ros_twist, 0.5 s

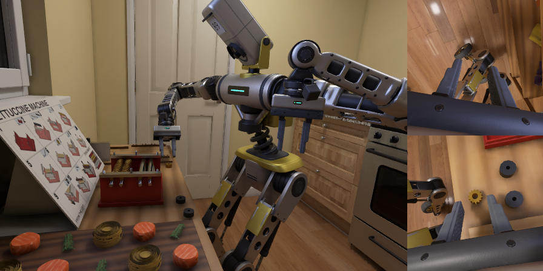R 312 -162 46, 20 61 -76, 95 -31 0, 36. L 220 340 197, 0 0 -100, 64 -77 0, 40. Base. Camera 709 703 341, -53 -82 -22, -84 54 5

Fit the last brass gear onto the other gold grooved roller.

right_twist: {linear: {x: 0.010, y: 0.035, z: -0.043}, angular: {x: 0.00, y: 0.00, z: -0.01}}
right_gripper: {position: 0.036}
left_twist: {linear: {x: 0.000, y: 0.000, z: 0.000}, angular: {x: 0.00, y: 0.00, z: 0.00}}
left_gripper: {position: 0.040}
cmd_vel: {linear: {x: 0.000, y: 0.000}, angular: {z: 0.000}}
